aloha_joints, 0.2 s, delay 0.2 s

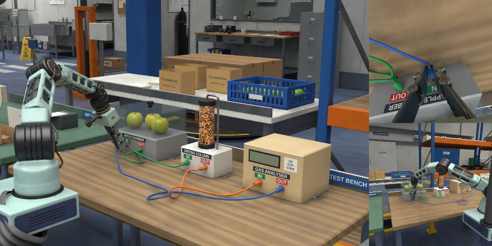R joints -55 60 -38 63 23 44 26, 666 379 56, 43 -1 -90, 1 100 0, 14. Torso joints 287. Base. Camera -744 -1283 651, 72 65 -22, 67 -74 0
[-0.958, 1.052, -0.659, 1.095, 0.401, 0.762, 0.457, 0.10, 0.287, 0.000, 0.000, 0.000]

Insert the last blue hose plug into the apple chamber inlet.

[-0.930, 1.079, -0.654, 1.035, 0.402, 0.786, 0.459, 0.00, 0.287, 0.000, 0.000, 0.000]
